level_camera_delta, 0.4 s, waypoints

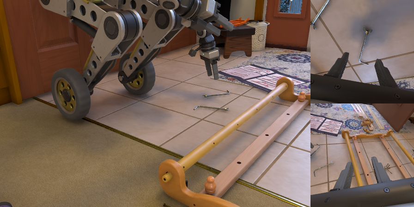R 203 162 985, 78 51 36, 58 -40 -71, 42. L 251 432 1382, 21 98 0, -26 6 96, 60. Camera 535, -1 38 93, 100 3 0

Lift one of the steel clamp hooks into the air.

R502505497500501501500 L495524505500500500500
